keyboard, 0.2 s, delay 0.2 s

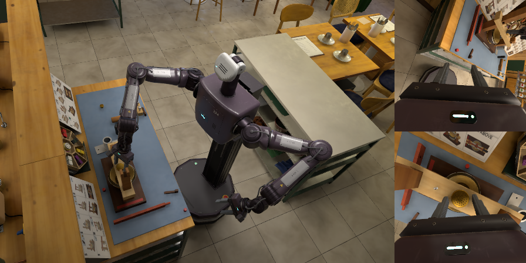R -231 1309 740, -15 97 -21, -81 0 59, 56. L 287 1280 531, -69 70 19, -48 -64 60, 52. Base. Camera 1490, 11 79 61, 99 -13 0

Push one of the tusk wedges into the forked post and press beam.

R> d3 r24 w4 L> a8 f5 w10 k5 e5 l1 x20
